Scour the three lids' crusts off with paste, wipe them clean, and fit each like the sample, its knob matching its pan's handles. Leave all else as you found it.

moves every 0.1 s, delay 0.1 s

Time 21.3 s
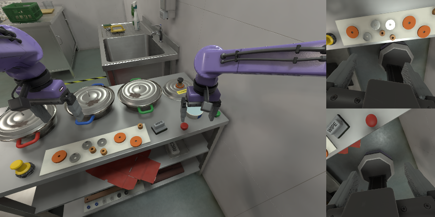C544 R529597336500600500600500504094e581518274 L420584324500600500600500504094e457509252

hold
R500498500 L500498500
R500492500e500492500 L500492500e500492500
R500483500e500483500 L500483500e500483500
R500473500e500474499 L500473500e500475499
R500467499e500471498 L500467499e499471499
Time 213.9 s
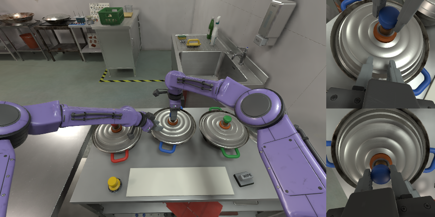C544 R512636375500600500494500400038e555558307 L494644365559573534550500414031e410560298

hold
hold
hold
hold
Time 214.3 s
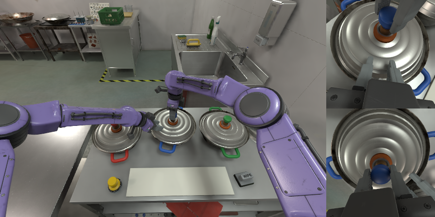C544 R512635375500600500472500404038e554557307 L494644365559573534550500414031e410560298

R500500500500500500516
R500500500500499500500
R500500500500498500500
R500501502500496500500
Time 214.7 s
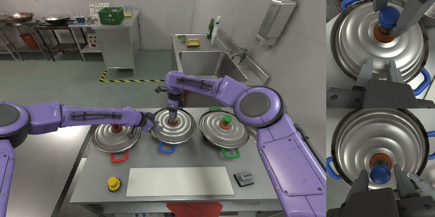C544 R512635375500600500471500404054e554556307 L494644365559573534550500414031e410560298

R500501502500492500500
R500501502499485500500
R500501502499470500500
R500502502499456500500e507509502
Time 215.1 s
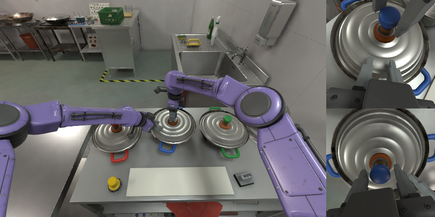C544 R512635375500600500479500402054e555556307 L494644365559573534550500414031e410560298

R500502502500445500500
R501501502500440500500
R501501502500438500500
R500501502500438500500e509510502
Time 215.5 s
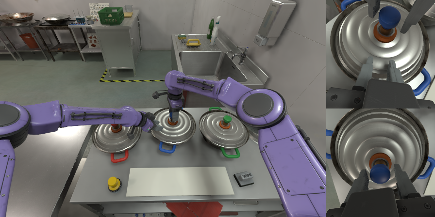C544 R512635375500600500529500404054e557559307 L494644365559573534550500414031e410560298

R500501502500438500500
R500502501500438500500
R501501502500437500500
R501502501500439500500e506510503
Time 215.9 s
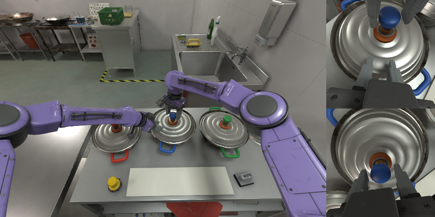C544 R512635375500600500582500443054e559562308 L494644365559573534550500414031e410560298

R500501502500448500500
R500501502500461500460
R500502502500477500460
R501502502500490500460
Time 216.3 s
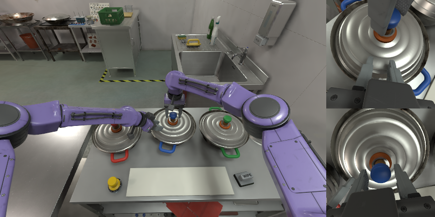C544 R512635375500600500600500499050e561564309 L494644365559573534550500414031e409560298

R500502502500498500490
R500502502500502500490
R500503502499508500490
R500504502499515500500
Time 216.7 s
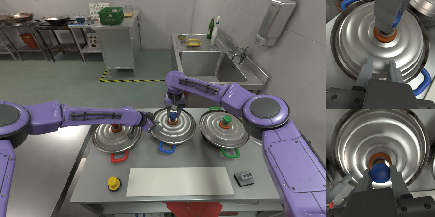C544 R512635375500600500600500508038e561565309 L494644365559573534550500414031e410560298

R500504502499528500500e497500500
R500504502500539500500e498496499
R500504502500548500500e497495499
R500504502500552500500e495493499
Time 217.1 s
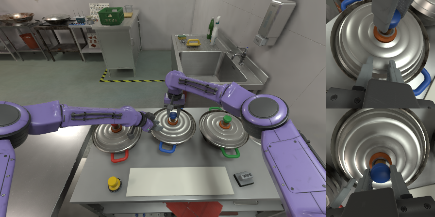C544 R512635375500600500599500485038e560564309 L494644365559573534550500414031e410560299

R501504502500554500500e495493499
R501504502500554500500e495493499
R501504501500553500500
R501504501500552500500
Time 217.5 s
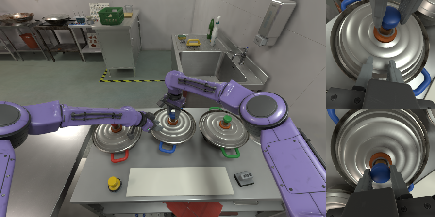C544 R512635375500600500576500435038e559562308 L494644365559573534550500414031e410560298

R501504501499551500500
R501504501499551500500
R502503501499551500500e494494498
R501503502500550500500
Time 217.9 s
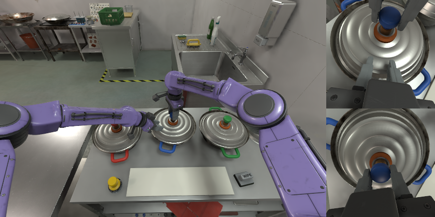C544 R511636375500600500533500405039e557559308 L495644365559573534550500414031e410560298

R501503501500544500500
R501502501500536500500
R501502501499524500500
hold
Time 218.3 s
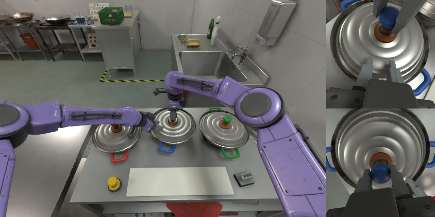C544 R512636375500600501486501401039e555557307 L494644365559573534550500414031e410560298

hold
hold
hold
R500502501500502500500 L499490500
R500502501500502500516 L496473500499500502503
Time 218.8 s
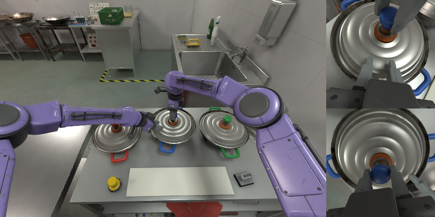C544 R512636375500600500476500403038e554557307 L494644365559573534550500414031e410560298

L483463500497498506500
R500500500 L468461500494495511505
L453470498490492516500e495465484
R499496499500500500500 L443479498488491519505
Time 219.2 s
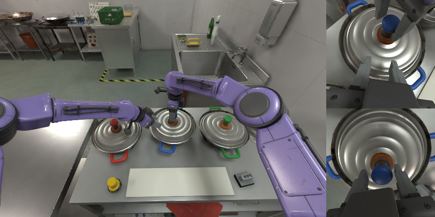C544 R512636374500600500474500403054e554557306 L490635364554577533552500415038e408552294

R496484499500498500500 L437485499486490520500
R493472498500494499497e499489497 L434488499485490520505
R491470497500478495500e494492497 L433489498484490519500
R491477495500460491497e489496498 L433491496484490519504
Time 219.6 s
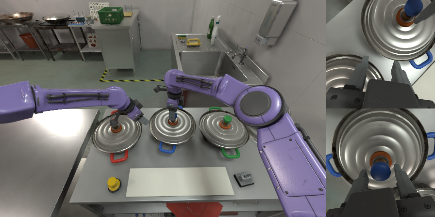C544 R511633374500600500476500403053e554555305 L472630364535590527560500420048e407544290

R490487495501445487500e487500499 L433494496483489519500
R488494496502438486500 L433497497483489519504
R485497497504436486500 L438500497483490517500
R483499497507436487497e501490497 L446501497485492515500
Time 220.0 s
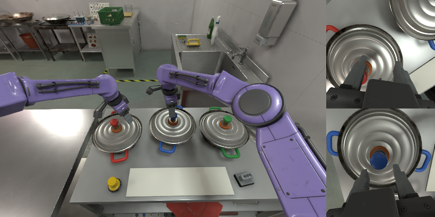C544 R508627373511599504524501403050e551554305 L452627364514598513569500428056e408540289

R481499496509436488500e509488497 L463501497490495510500
R478499496511435490500e516488497
R477499496513435492500e523489498
R475500496514435495496e529493499 L498500499
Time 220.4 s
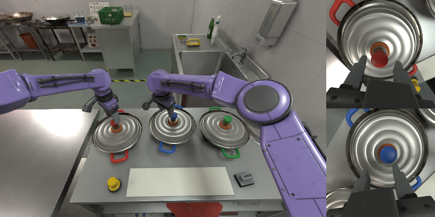C544 R502626372515596522581500441047e552550304 L438627363501600501574500433056e410541290

R475501496514435498500e537499500
R474502495514435500500e542508502
R475503495514435503500e546517503
R475502493514435505497e548528504
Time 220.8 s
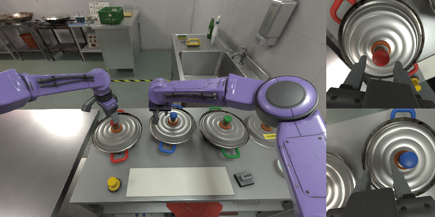C544 R494627371497591541600500507043e562549304 L437627363500600500574500433056e410541290

R476503492513435508500e549539503
R476504491512436510500e543551503
R478505490510437512500e533561503
R478506489508439513493e519566503
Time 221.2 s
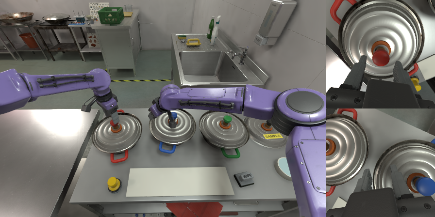C544 R486628368462584538571501570040e576559305 L437627363500600500574500433056e409541290

R472510486506449511500e499558504
R463517482504462509497e481547506
R453523481502477506500
R448527484
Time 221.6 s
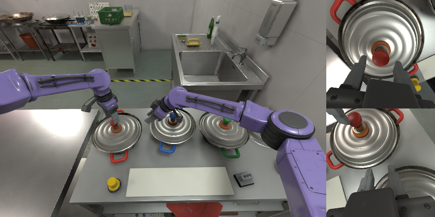C544 R478630364437576513521500598030e578578306 L437627363500600500574500433056e409541290

R450528491
R456528497
R468524500
R480520501
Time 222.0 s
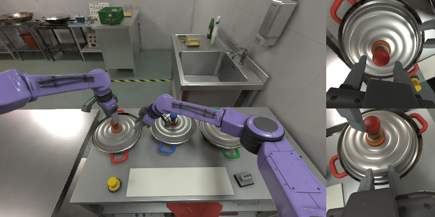C544 R463639361433574507511500599030e566584308 L438627363500600500574500433056e410541290

R490516501
R496513501
R499509500
hold
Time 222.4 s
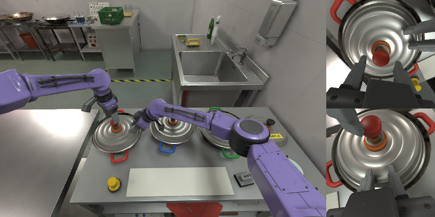C544 R457644361433574507511500599031e560587308 L437627363500600500574500433056e410541290

hold
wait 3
L499501502
L499501503
hold
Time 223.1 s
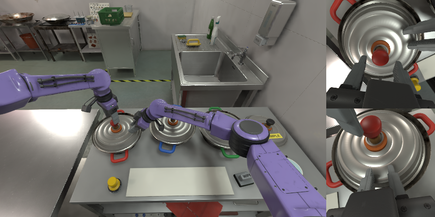C544 R457644361433574507511500599030e560587309 L437627363500600501574500433056e409541290

hold
hold
L500512501
L500522501
L500528501
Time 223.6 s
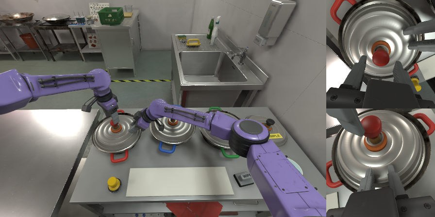C544 R457644361433574507511500599030e560587309 L437628363500600501574500433056e410541291

L500525501
L499517502
L499510501500500500460
L499505501500501500460
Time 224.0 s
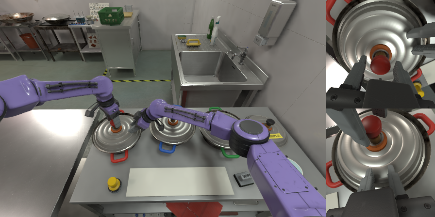C544 R457644361433574507511500599030e560587308 L438635363500600500574500433056e410544293

L500502501500501500460
L499502501500502500490
L499502501500503500490
L499503501500508500490
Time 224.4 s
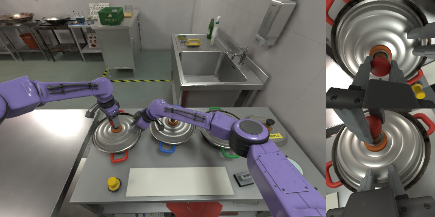C544 R457644361433574507511500599030e560587309 L437636363500600500574500432038e410545293

L499504501500516500500e493508501
L499504501500535500500
L499504501500553500500
L499504502500567500500
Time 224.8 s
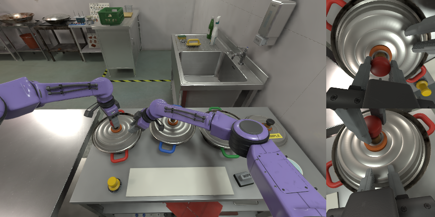C544 R457644361433574508511500599030e560587309 L437636363500600500563500422038e408546293

L499504502500572500500
L499504502500568500500e486518500
L499504502500561500500e487517500
L499504502500555500500e489516500
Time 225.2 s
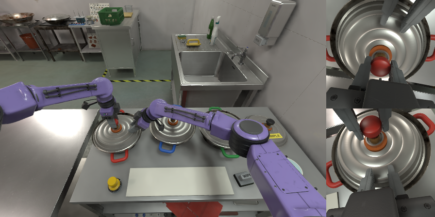C544 R457644362433574508511500599030e560587309 L438636363500600500497500400038e404551293

L499504502500552500500e491514500
L499503502500551500500e492513500
L500503502500550500500
L499503502500544500500
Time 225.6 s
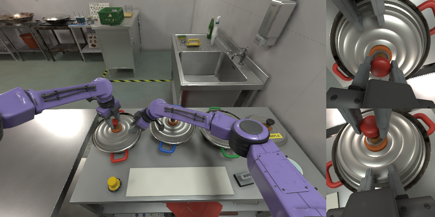C544 R457644361433574508511500599030e560587309 L437636363500600500445500417039e401555293

L500502501500536500500
L499502501500524500500
L500502501500514500500
hold
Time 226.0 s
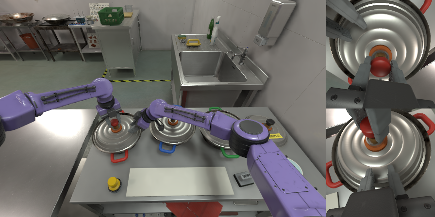C544 R457644361433574508511500599030e560587309 L437637363500600500417500445038e400558293

hold
hold
hold
R501491500e502498501 L500502501500502500516
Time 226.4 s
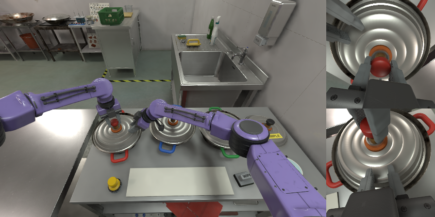C544 R457644361433574508511500599030e560587309 L437637363500600500414500449038e400558293

R503476499500500498504
R514466496500503495500 L500501501
R527464491499507492505 L500496500
R542475485498511487500 L500482496
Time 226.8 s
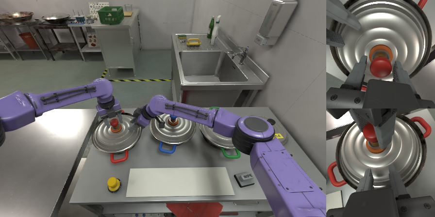C544 R459638360435575508512500599040e562584308 L438637363500600500413500450054e400558292

R552486481497514485506 L499470493500497500500
R558494480496515483500e535458492 L498468487500483500500e491480487
R561498479495516482505e533462489 L496475480500465500500e489478484
R562499478494516482500 L495485473500451500500e487477481
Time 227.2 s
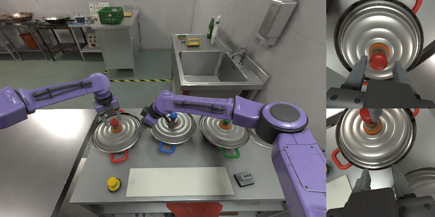C544 R474633355449585514526499596051e573570307 L437629361500600500418500443054e399554290

R562499478493516482505 L495493469500443500500e487476479
R562498477492516482500 L495498466500440500500e488476478
R562498477491516483506 L494501465500439500500
R562498477490516483500 L494503465499439500500
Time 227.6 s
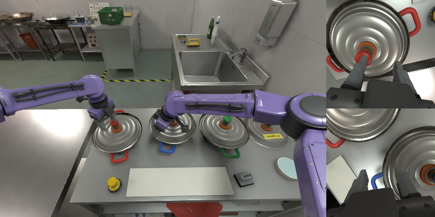C544 R493632348468593515542500591062e582560303 L435627352500600501464501407054e395547284

R562498476490516483505e521477483 L494505464499439500500
R562497476489516484500e520480483 L494507464499438499500
R560497475489516484504e520482483 L494508464500439500500
R555497477489515486500 L494508467500444500500
